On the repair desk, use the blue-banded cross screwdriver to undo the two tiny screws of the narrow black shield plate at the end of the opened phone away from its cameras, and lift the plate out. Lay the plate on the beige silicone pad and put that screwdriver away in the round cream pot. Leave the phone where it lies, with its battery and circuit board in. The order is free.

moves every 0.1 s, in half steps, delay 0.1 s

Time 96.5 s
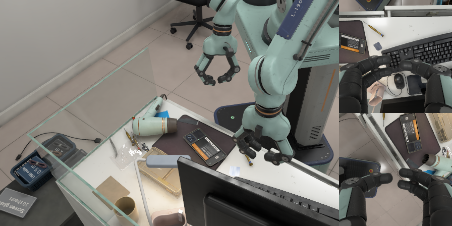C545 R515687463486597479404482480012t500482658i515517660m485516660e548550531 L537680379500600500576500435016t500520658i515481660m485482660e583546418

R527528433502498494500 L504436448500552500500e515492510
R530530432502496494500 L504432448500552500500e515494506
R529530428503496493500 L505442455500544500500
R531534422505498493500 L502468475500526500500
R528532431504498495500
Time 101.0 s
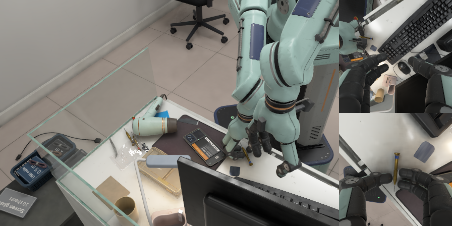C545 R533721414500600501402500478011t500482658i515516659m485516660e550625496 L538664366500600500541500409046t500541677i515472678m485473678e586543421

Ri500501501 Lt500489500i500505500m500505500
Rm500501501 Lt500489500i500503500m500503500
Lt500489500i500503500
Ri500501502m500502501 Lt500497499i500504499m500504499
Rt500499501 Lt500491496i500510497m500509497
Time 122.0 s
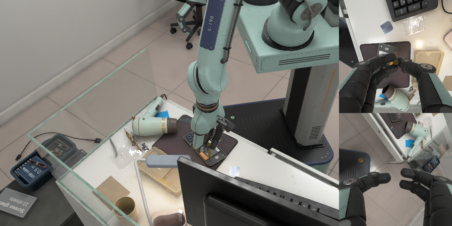C545 R499666513472591469406467489020t500478658i515520660m485520660e552528570 L502697405497600504447502415000t500512677i515493673m485496674e532550435

L501504498500456500500
L498502499
L500490500e490496520
L500478500500508500500e494490526
L501480503500548500500e510490506
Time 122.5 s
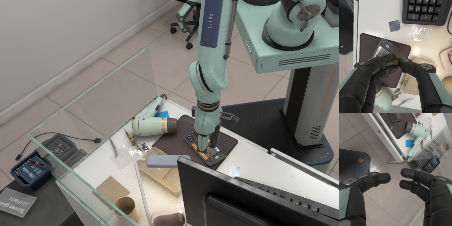C545 R499666512472591469406467489020t500478658i515520660m485520660e552528570 L502695404496600503464502407000t500512677i515493673m485496674e527549441

L503492503500592500500e522494483
L503500503500614500500e526498472
L503500503500618500500
L505498504500618500500
L506498502500618500500
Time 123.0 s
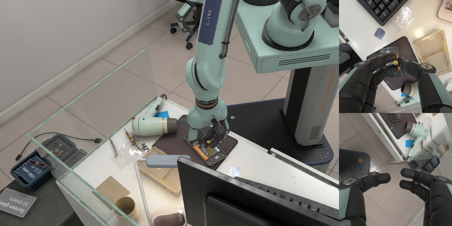C545 R499666512472591469406467489020t500478658i515520660m485520660e552528570 L503693405500600505406502467000t500512677i515493673m485496674e532548438

L506500500500618500500
L506500500500618500500
L507500499500620500500
L505500498500620500500e522502479
L504500495500618500500
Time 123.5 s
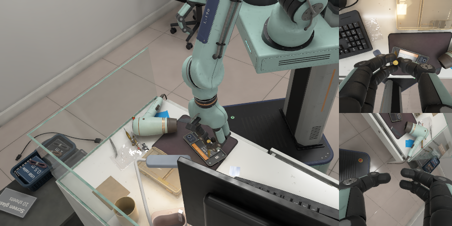C545 R499666513472591468406467489020t500478658i515520660m485520660e552528570 L504693405504600502427502568000t500512677i515493673m485496674e537548433

L502500494500616500500
L501500496500616500500
L500500496500614500500
L500498496500610500500
L500498496500604500500
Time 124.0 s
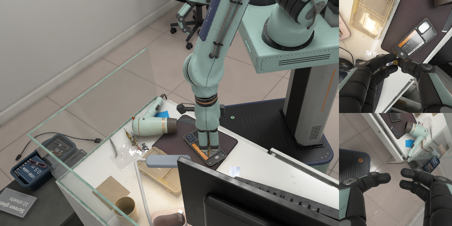C545 R499666512472591469406467489020t500478658i515520660m485520660e552528570 L505693403504600497533502594000t500512677i515493673m485496674e543548428

L498500495500602500500
L497500497500600500500
L497500497500598500500
L496500499500594500500
L496500499500592500500
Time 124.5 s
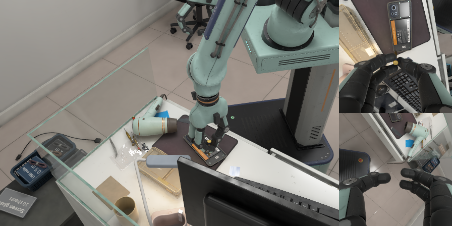C545 R499666513472591468406467489020t500478658i515520660m485520660e552528570 L504693402500600495594502533000t500512677i515493673m485496674e548549424

L496500499500590500500
L496500499500590500500
L496500500500588500500
L495498502500586500500e523508479
L497498503500586500500
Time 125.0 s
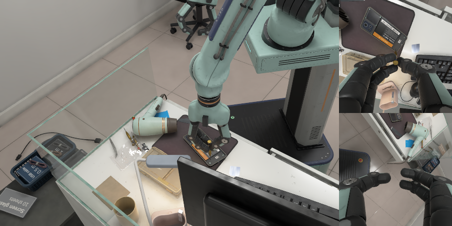C545 R499666513472591468406467489020t500478658i515520660m485520660e552528570 L503693402497600496592502461000t500512677i515493673m485496674e551550421

L497500501500584500500
L497500503502584501500
L497500503500584500500
L499500504500584500500
L499500504500586500500
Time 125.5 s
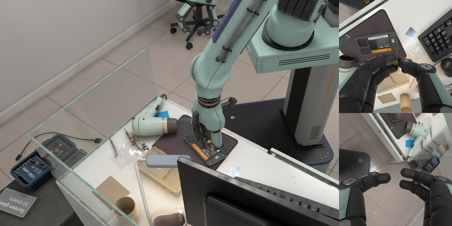C545 R499666512472591469406467489020t500478658i515520660m485520660e552528570 L502693403495600500532501405000t500512677i515493673m485496674e557552415

L499500504500586500500
L500500504500584500500
L500500504500584500500
L500500504500584500500
L501500503500560500500
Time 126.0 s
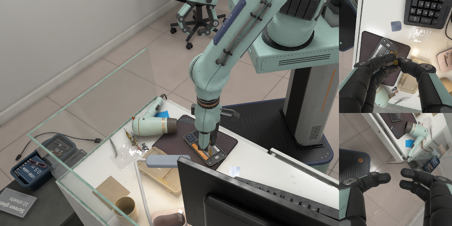C545 R499666513472591468406467489020t500478658i515520660m485520660e552528570 L502693404496600503456501410000t500512677i515493673m485496674e560555412

L502502501500528500500
L500504500
hold
L500502500
hold
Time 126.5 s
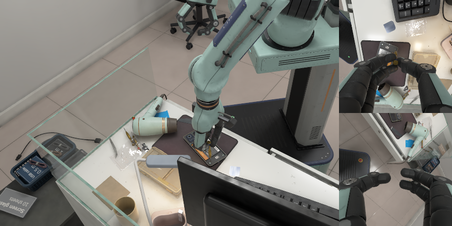C545 R499666512472591469406467489020t500478658i515520660m485520660e552528570 L502694404497600504446501416000t500512677i515493673m485496674e560556411

hold
L496502505
L493506508
L495510507
L499510502
L500510500
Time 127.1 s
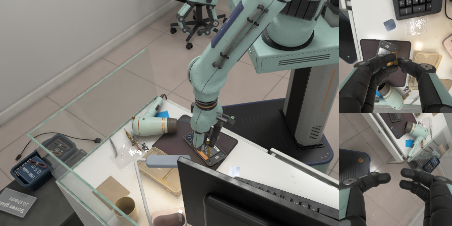C545 R499666513472591469406467489020t500478658i515520660m485520660e552528570 L501696405497600504446501416000t500512677i515493673m485496674e558557410

L500508500500494500500
L499506497500464500500
L498504495500434500500
L499504493500416500500
L499504493500412500500e490496509
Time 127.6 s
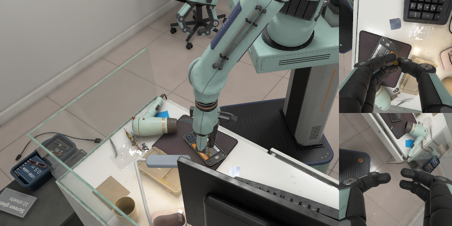C545 R499666513472591469406467490020t500478658i515520660m485520660e552528570 L500697405496600503474501403000t500512677i515493673m485496674e557557411

L500504494500412500500
L503504493500414500500
L503504493500414500500
L504504495502412501500
L504504495502412501500
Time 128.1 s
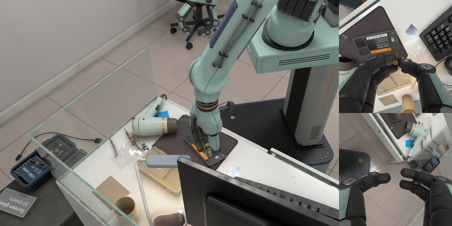C545 R499666513472591469406467489020t500478658i515520660m485520660e552528570 L501697403495600499557502418000t500512677i515493673m485496674e553554415

L507504494500412500500
L509504495501414498500
L508504497500412500500
L507504499500410500500
L508504501500410500500
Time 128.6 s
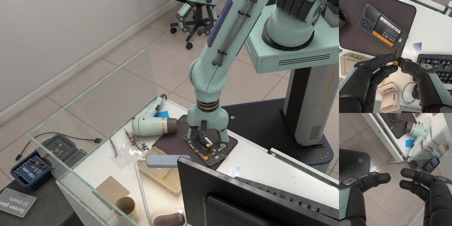C545 R499666513472591469406467489020t500478658i515520660m485520660e552528570 L502697401497600496597502474000t500512677i515493673m485496674e550552419

L508504501501406498500
L510504502500404500500
L510504502500402500500
L509504506500400500500
L507504505500398500500
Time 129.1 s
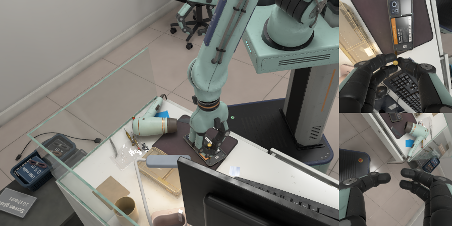C545 R499666513472591469406467489020t500478658i515520660m485520660e552528570 L505697402501600495577502563000t500512677i515493673m485496674e543550425

L506504507500394500500
L505504509501390498500e480500513
L504504510501388498500
L502504512500384500500
L500504511500382500500
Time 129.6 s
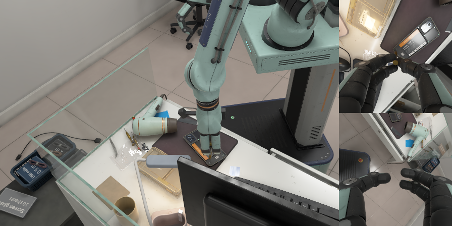C545 R499666513472591469406467489020t500478658i515520660m485520660e552528570 L506696404505600499490502599000t500512677i515493673m485496674e538550429

L498504510500380500500
L494504509500378500500
L493504508500378500500
L491504507500378500500
L491504505500378500500e476504516
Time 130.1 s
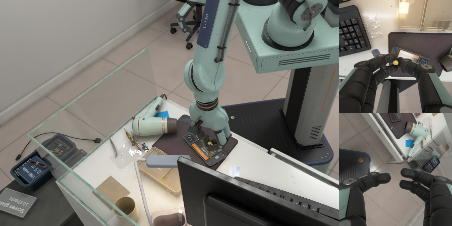C545 R499666513472591469406467489020t500478658i515520660m485520660e552528570 L504696406503600504407501537000t500512677i515493673m485496674e532550435

L490504503500378500500e476504516
L489504500500378500500e475506520
L490504498500378500500
L491504496500378500500
L491504494502378501500
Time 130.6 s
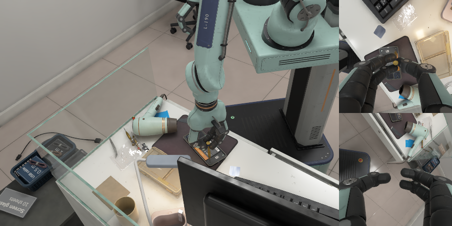C545 R499666513472591469406467490020t500478658i515520660m485520660e552528570 L502696406498600504425501434000t500512677i515493673m485496674e526550441

L492504493502384501500
L496504494500422500500
L499502497
L502492501
L502480501500504500500e501490518
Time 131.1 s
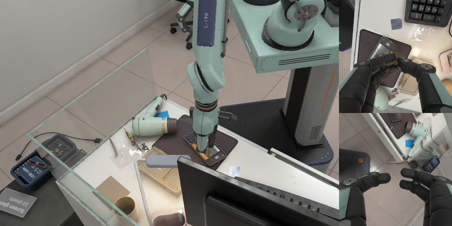C545 R499666513472591469406467490020t500478658i515520660m485520660e552528570 L501696405496600503471502404000t500512677i515493673m485496674e521552446

L503480503500542500500
L503490508500590500500
L506498507500614500500
L507500505500620500500
L509500504500620500500
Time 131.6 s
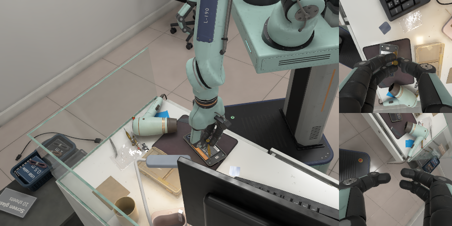C545 R499666512472591469406467489020t500478658i515520660m485520660e552528570 L502694406499600505414502450000t500512677i515493673m485496674e527548443

L510500502500620500500
L511500500500620500500
L510500497500620500500
L509498495500620500500e531498471
L509500495500620500500
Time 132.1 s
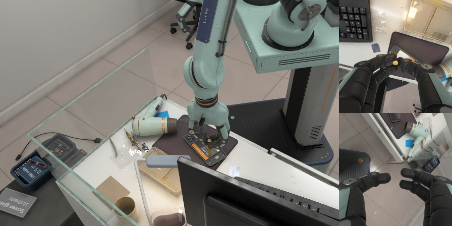C545 R499666513472591468406467489020t500478658i515520660m485520660e552528570 L504694406503600503410502545000t500512677i515493673m485496674e532548438

L507500492500618500500
L504500491500618500500
L502498490500618500500
L501498492501616498500
L499500491501612498500
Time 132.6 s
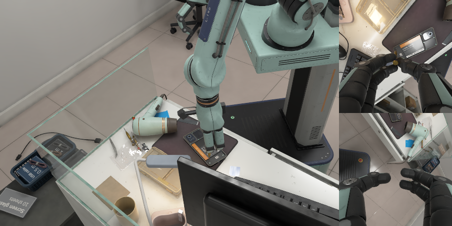C545 R499666513472591469406467489020t500478658i515520660m485520660e552528570 L506693403504600498498502600000t500512677i515493673m485496674e539547432

L497500492500610500500
L494500493500606500500
L493500495500602500500
L493500495500600500500
L493500497500598500500
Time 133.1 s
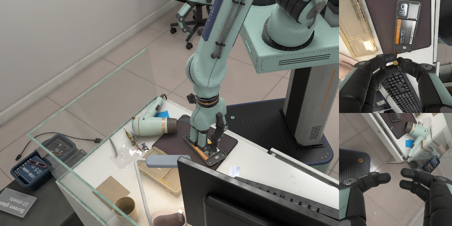C545 R499666513472591468406467489020t500478658i515520660m485520660e552528570 L504694401501600495586502550000t500512677i515493673m485496674e545548426

L493500497500596500500
L492500499502594501500
L491500501502590501500
L493498501500588500500
L494498504500588500500
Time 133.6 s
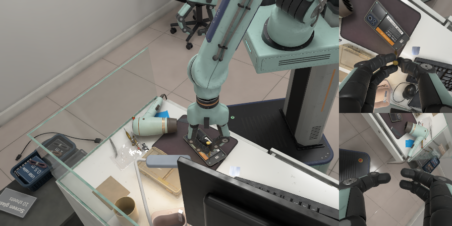C545 R499666512472591469406467489020t500478658i515520660m485520660e552528570 L502694401497600496597502477000t500512677i515493673m485496674e548549423

L494500504500586500500
L494500504500586500500
L495500507500586500500
L497500507500586500500
L499500508500584500500
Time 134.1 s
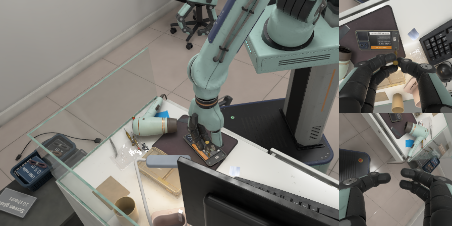C545 R499666513472591469406467489020t500478658i515520660m485520660e552528570 L501693403495600499552501414000t500512677i515493673m485496674e552551419

L500500506500584500500
L501500507502586501500e520512478
L501500509502586501500
L501500507500586500500
L501500507500584500500
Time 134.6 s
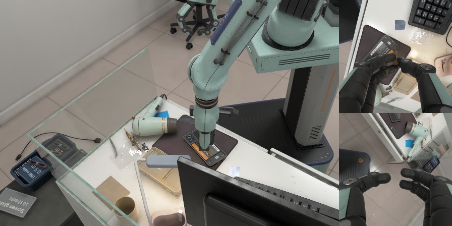C545 R499666512472591469406467489020t500478658i515520660m485520660e552528570 L501694405496600503477502403000t500512677i515493673m485496674e557554414

L502500505500558500500
L501502503500524500500
L500504500
hold
L500502500
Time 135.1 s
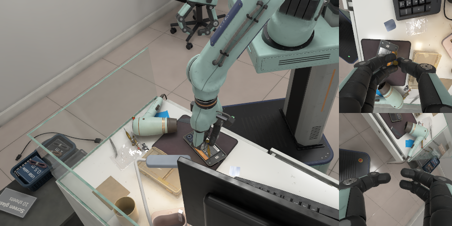C545 R499666513472591469406467489020t500478658i515520660m485520660e552528570 L501694406497600504446502416000t500512677i515493673m485496674e558555412

hold
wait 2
L500502500
L499504502
L499508502
L500510500
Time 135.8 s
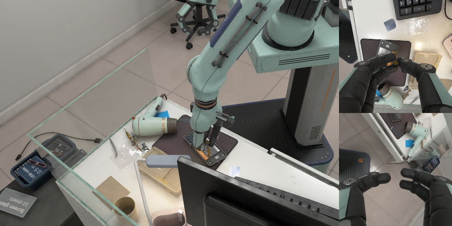C545 R499666513472591469406467489020t500478658i515520660m485520660e552528570 L501695406497600504446502416000t500512677i515493673m485496674e557556411

L500508500
L498506499500494500500
L497504497500466500500
L496504494500432500500
L497504492500414500500
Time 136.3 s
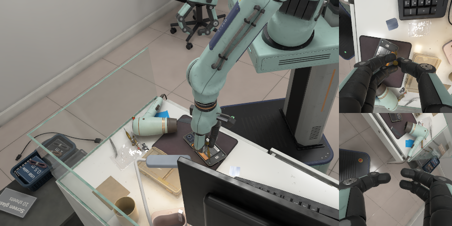C545 R499666513472591468406467489020t500478658i515520660m485520660e552528570 L500696405497600504460502408000t500512677i515493673m485496674e556556411

L499502491500412500500
L502502490500412500500
L502504490500410500500
L504504491500410500500
L505502493500410500500
